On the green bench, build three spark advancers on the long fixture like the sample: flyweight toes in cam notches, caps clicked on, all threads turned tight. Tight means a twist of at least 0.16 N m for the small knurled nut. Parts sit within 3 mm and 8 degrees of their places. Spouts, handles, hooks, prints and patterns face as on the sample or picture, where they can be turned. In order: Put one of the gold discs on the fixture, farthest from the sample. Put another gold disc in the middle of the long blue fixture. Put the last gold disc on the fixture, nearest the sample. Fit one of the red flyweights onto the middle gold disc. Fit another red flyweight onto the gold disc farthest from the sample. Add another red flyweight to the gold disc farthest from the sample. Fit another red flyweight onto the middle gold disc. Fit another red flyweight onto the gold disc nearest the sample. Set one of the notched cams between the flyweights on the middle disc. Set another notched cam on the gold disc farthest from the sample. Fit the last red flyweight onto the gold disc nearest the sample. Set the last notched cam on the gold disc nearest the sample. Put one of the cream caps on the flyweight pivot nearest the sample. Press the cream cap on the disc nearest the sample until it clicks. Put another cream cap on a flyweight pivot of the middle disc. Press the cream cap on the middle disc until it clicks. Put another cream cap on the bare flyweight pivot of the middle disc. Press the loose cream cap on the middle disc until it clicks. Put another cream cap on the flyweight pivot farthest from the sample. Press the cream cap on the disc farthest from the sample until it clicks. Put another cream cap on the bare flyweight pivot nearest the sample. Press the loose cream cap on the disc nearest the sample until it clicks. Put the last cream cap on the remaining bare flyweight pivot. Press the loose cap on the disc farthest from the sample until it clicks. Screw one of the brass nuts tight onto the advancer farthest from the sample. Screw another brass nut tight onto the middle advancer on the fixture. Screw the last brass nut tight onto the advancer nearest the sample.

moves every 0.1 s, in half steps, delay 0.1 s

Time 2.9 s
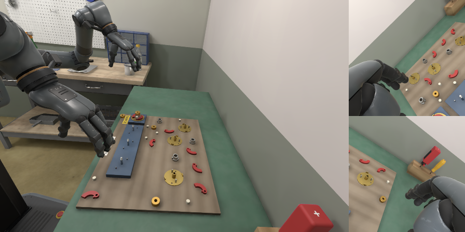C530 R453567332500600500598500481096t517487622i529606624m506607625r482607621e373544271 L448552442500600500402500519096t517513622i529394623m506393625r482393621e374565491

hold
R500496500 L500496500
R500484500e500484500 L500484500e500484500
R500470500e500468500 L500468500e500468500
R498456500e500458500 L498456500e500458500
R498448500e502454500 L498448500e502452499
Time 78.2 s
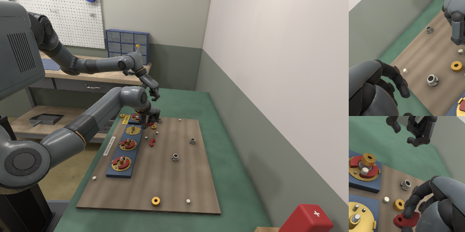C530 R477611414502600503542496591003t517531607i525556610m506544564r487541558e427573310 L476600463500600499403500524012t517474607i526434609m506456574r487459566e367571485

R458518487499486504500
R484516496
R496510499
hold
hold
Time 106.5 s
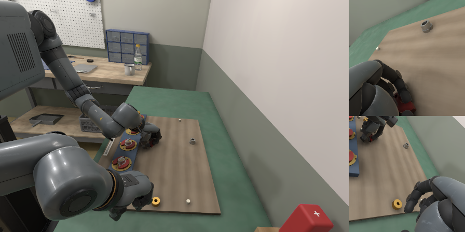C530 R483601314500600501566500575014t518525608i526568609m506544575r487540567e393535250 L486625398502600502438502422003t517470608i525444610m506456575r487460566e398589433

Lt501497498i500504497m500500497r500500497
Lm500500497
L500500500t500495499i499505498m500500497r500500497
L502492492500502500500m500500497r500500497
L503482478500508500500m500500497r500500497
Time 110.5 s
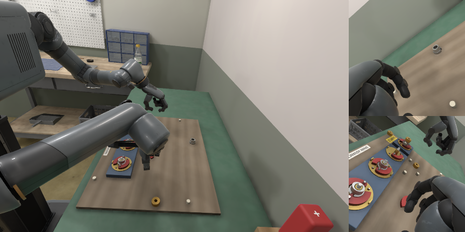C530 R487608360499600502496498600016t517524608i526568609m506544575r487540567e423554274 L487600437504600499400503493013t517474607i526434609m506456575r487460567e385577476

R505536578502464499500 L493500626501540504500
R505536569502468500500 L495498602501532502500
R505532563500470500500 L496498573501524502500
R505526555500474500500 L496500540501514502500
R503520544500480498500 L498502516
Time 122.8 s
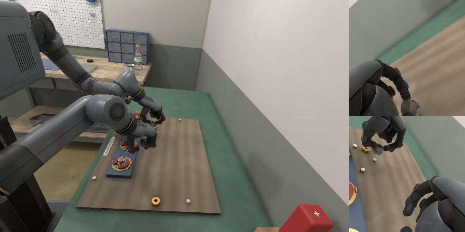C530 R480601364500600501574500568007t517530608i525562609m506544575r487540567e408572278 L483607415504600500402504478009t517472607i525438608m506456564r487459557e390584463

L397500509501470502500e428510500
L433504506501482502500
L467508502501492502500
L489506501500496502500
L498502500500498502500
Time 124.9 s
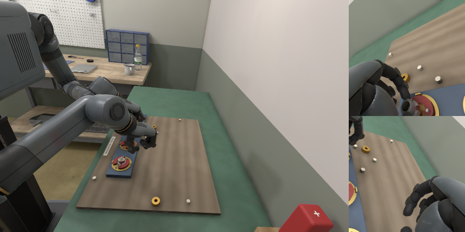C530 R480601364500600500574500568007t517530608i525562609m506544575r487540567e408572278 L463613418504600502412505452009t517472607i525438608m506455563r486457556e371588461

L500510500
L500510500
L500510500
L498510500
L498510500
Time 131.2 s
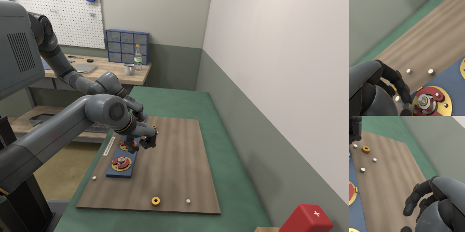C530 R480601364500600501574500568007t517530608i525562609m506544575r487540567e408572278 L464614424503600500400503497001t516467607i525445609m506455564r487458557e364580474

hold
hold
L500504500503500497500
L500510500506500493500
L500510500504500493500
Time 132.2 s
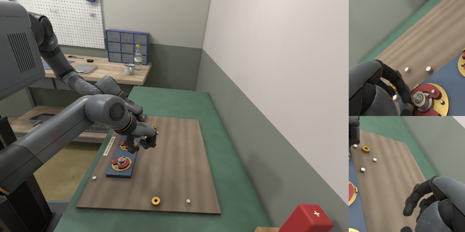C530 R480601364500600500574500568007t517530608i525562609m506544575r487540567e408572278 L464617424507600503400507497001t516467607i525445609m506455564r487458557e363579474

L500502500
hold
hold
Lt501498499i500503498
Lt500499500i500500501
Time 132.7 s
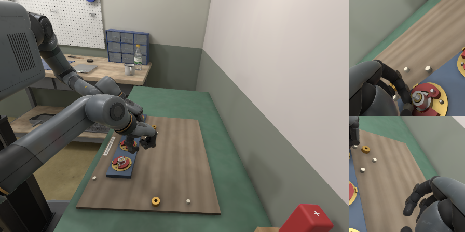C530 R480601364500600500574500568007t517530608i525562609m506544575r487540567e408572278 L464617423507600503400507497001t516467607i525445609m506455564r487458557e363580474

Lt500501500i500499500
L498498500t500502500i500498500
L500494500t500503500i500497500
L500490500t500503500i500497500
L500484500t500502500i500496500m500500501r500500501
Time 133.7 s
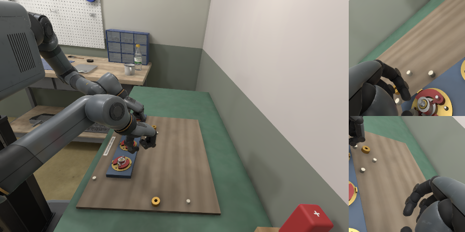C530 R480601364500600500574500568007t517530608i525562609m506544575r487540567e408572278 L465614423504600501400504497005t517470607i525439609m506457571r487460563e366580474

hold
hold
Lm500500501r500500501
hold
hold
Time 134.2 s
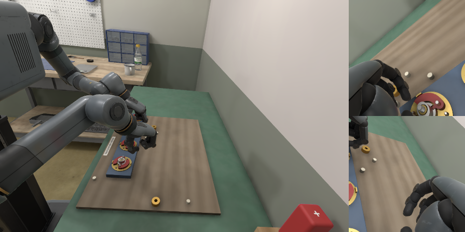C530 R480601364500600500574500568007t517530608i525562609m506544575r487540567e408572278 L467614422501600500400501497005t517469607i525439609m506457575r487460567e369580474

L504504501
L504508501
L500514500
L496518501
L494524500
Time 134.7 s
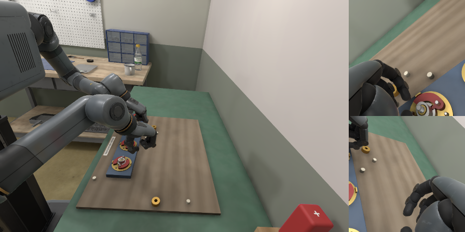C530 R480601364500600501574500568007t517530608i525562609m506544575r487540567e408572278 L467616422501600500400501497004t517469606i525439609m506457575r487460567e369581474

L494530500t500501502
L495530503500500502500
Lt501503504
Lt501504506
Lt500505507
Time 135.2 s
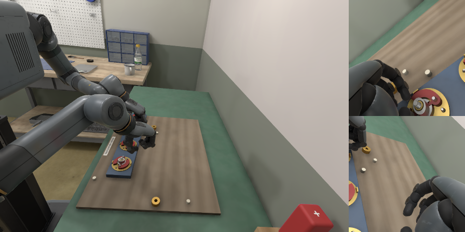C530 R480601364500600501574499568007t517530608i525562609m506544575r487540567e408572278 L466617422502600500400502497002t517466603i525439609m506457575r487460567e367580473

L500526502t500506507
L500530502t500507508
L499534504t500508508
L499536504t500508509
Lt500509510
Lt500510510
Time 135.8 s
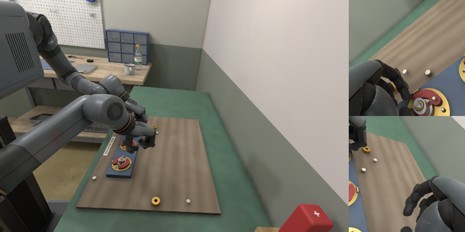C530 R480601364500600501574499568007t517530608i525562609m506544575r487540567e408572278 L466617422502600500400502498002t518466604i525439609m506457575r487460567e367580474

Lt500511510
L497532503t499515510i500497499
L498512501500500502500t500520510i501494499
L502488500500500500500t499521510
L515472500t499520507
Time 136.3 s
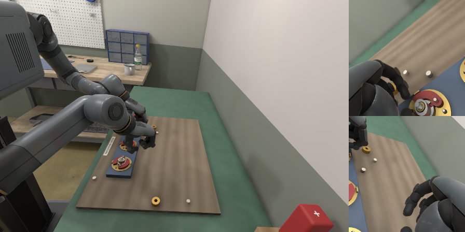C530 R480601364500600501574499568007t517530608i525562609m506544575r487540567e408572278 L466616422502600499400502498005t518468608i526436609m506457575r487460567e368580474

L533468498500498498500t499513502
L569488495t500496496
L598516494500496498500t500489494e584506478
L597532493500496498500t500489495
L575538496t500494497
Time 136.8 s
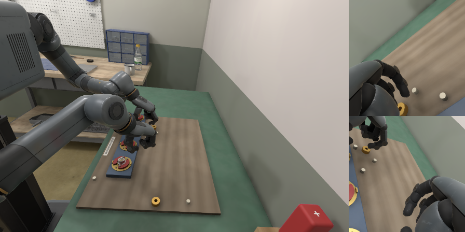C530 R480601364500600500574499568007t517530608i525562609m506544575r487540567e408572278 L480612421502600499400502496020t517481611i526433608m506457575r487460567e381582470

L542530498t500497498
L513518499
L502510500
hold
hold
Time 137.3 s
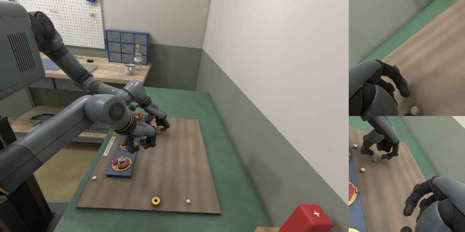C530 R480601364500600500574500568007t517530608i525562609m506544575r487540567e408572278 L491619421503600499400503495013t517474607i526433608m506457575r487460567e389583467

hold
L500510500500498498500t500499500i500502500
L498518500t500497500i500504500
L498520500t500497500i500504500
L500518500t500497500i500504500
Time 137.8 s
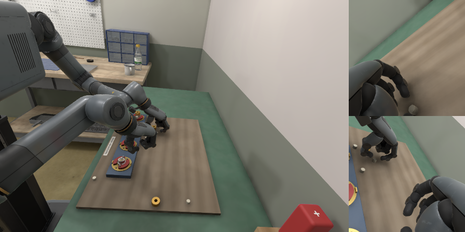C530 R480601364500600500574500568007t517530608i525562609m506544575r487540567e408572278 L491621421503600500400503494011t517473607i526435608m506457575r487460567e388583466

L502514500t500497500i500504500
L500510500i500504500
Lt500498500i500504500
Lt500498500i500504500
Lt500497500i500504500
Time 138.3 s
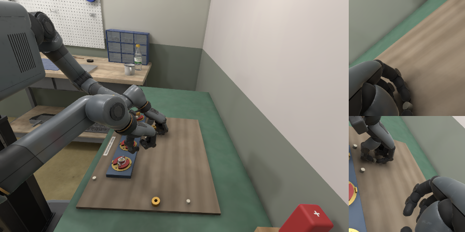C530 R480601364500600500574500568007t517530608i525562609m506544575r487540567e408572278 L491625420503600500400503494004t517469607i525441608m506457575r487460567e387584465

Lt500496500i500505500
Lt500499499i500501499m500500499r500500499
Lt501497498i500502498m500500497r500500497
R500500498 L500500500i500503498
R500500484 L500492500t501495498i500505498m500500497r500500497
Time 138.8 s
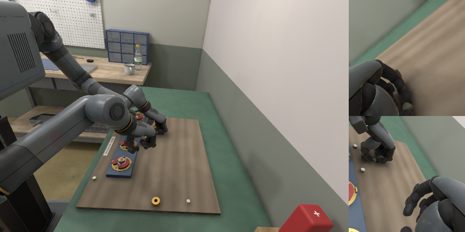C530 R480601364500600500574500568007t517530608i525562609m506544575r487540567e408572278 L491625420503600500400503494001t517468607i525443609m506457574r487460566e387584465

R502500466 L499480498m500500497r500500497
R504500443 L488466489m500500497r500500497
R503500431 L473458477m500500497r500500497
R503500445 L449458456500502500500m500500497r500500497
R501500471 L427464436500504500500e475508494
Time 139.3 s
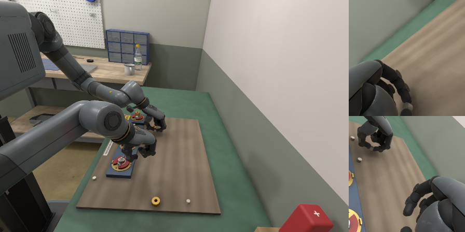C530 R481601353500600501574500568007t517530608i525562609m506544575r487540567e403568271 L489618418504600500400504494000t517467607i525444609m506456569r487460561e387584466

R500498490 L417480428500504500500m500500497r500499498
L417494428
L431500439500502502500
L450500454m500499498r500499499
L471504474
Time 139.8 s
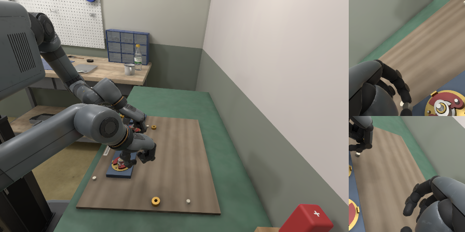C530 R481601349500600501574500568007t517530608i525562609m506544575r487540567e401567269 L468613401504600500400504497000t517467607i525444609m506456565r487459558e378587462

L488506489500502500500
Lt501496499r500499499
hold
hold
L500502500
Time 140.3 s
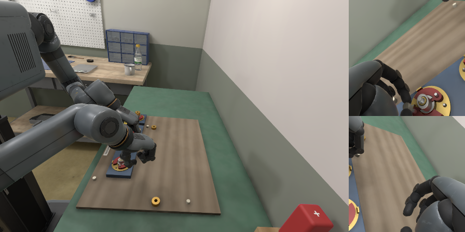C530 R481601349500600500574500568007t517530608i525562609m506544575r487540567e401567269 L464614397504600500400504498001t517467607i525444609m506455564r486457557e376588460

hold
L500504500505500497500
L500508500508500494500
L498510500
L498510500
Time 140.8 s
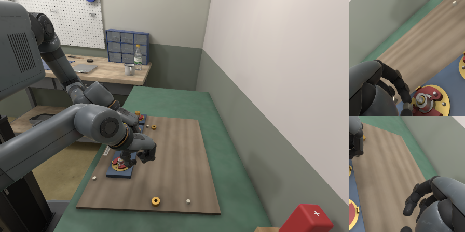C530 R481601349500600501574500568007t517530608i525562609m506544575r487540567e401567269 L464615397507600503400507498001t517467607i525444609m506455564r486457556e376588460

L500508500
L502508500
L500506500
L500504500
hold
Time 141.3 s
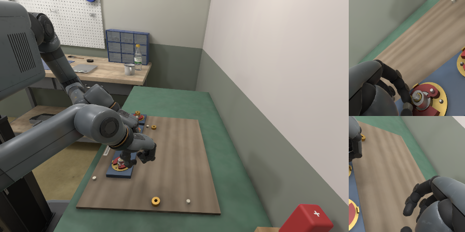C530 R481601349500600501574500568007t517530608i525562609m506544575r487540567e401567269 L464617397507600503400507498001t517467607i525444609m506455564r486457556e376588460

hold
L500500500t501497499i500504498
Lt500499499i500501499
Lt500501500i500499500
Lt500501500
L500494500t500502500i500498500
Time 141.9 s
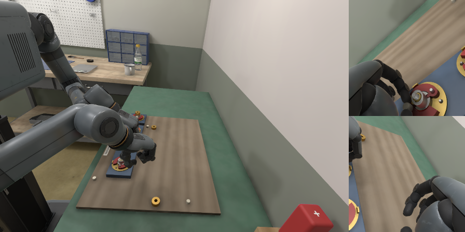C530 R481601349500600501574500568007t517530608i525562609m506544575r487540567e401567269 L464618397507600503400507498002t517468607i525443609m506455564r486457556e375588460

L500488500t500503500i500498500
L500484500i500498500e509498504
L502484500500500502500t501500500i500497500m500501503r500501503
R500500500 L509490498499500506500t500498500m500501507r500502506
L514496495496500507500t500498500i500498500m500501507r500502507
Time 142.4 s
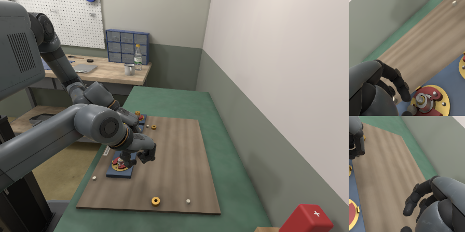C530 R481601349500600501574500568007t517530608i525562609m506544575r487540567e401567269 L464615397506600503400506498006t517471607i525440609m506456564r487458557e377588461

L516500496496500507500m500500506r500501506
L511502497497500505500m500500505r500500504
L507502498497500503500
L502500500
Lr500500501
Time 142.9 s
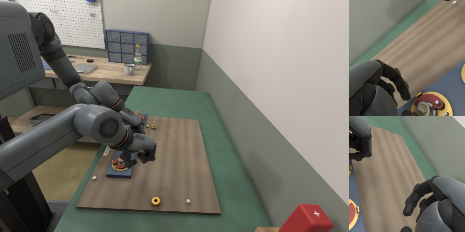C530 R481601349500600501574500568007t517530608i525562609m506544575r487540567e401567269 L467614396500600500400500498005t517469607i525438609m506457574r487460566e381588459

hold
hold
L500502500
L502506500
L498516501
L494524500
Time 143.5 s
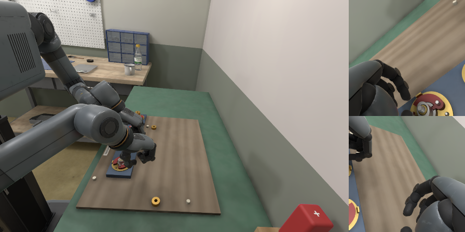C530 R481601349500600501574500568007t517530608i525562609m506544575r487540567e401567269 L467615396500600500400500498005t517469607i525438609m506457574r487460567e381588459

L493530502
L493536504t500502503
L495536505
L499532504t500505506
Lt500507507
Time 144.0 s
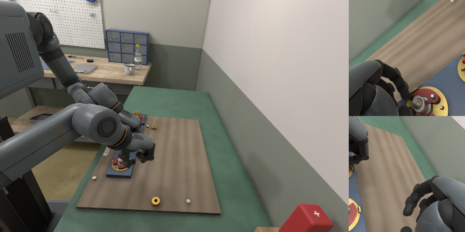C530 R480601349500600501574499568007t517530608i525562609m506544575r487540567e401567269 L466617396501600499400501498000t518464602i525438609m506457574r487460567e378588459

Lt500508508
Lt500509509
L499532504t500510510
L499538504t499511510
L499540504t499512511
L499542506t499513511
Lt499514512
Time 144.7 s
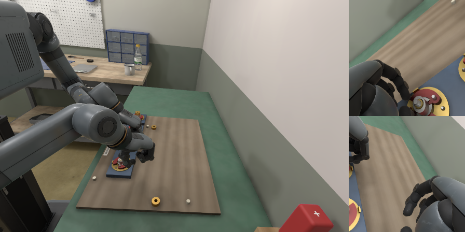C530 R480601349500600501574499568007t517530608i525562609m506544575r487540567e401567269 L466617396502600499400502498001t518465603i525438609m506457574r487460567e378588459

Lt498515512
Lt498516512
R513502497500504500500t500496500i501505500 L499530504
R525500492500512500500 L499504504502500500500t498516511
R548508481500522500500t500496500 L502480517500502500500t498517510
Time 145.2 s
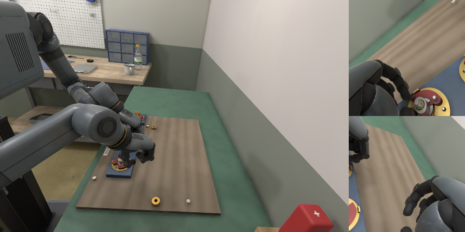C530 R481601349501600501574499567008t517529608i525564609m506544575r487540567e401567269 L466616396501600499400501498002t518466606i525438609m506457574r487460567e379588459

R581522467500538498500 L507464545500508500500e497480538
R605542458500550498500 L517448579500512498500t498508503e497466561
R618560456500556498500 L526432610500518498500t500492495e496456573
R618568457500556498500 L530440627502520500500t501488493
R607560461499550498500 L533466630502522500500t501489493
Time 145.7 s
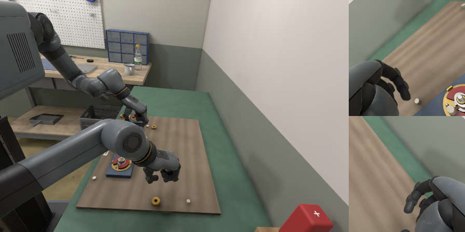C530 R504609339501600501594499535014t517525608i526567609m506544575r487540567e408572278 L470605412501600499400501507016t516480614i525438609m506457574r487460567e378582471

R580544469499538496500 L530490619502520500500
R546528481499524496500 L522498594502516500500
R521516491499512498500 L511500563500510500500
L505500530500504500500
L502502509
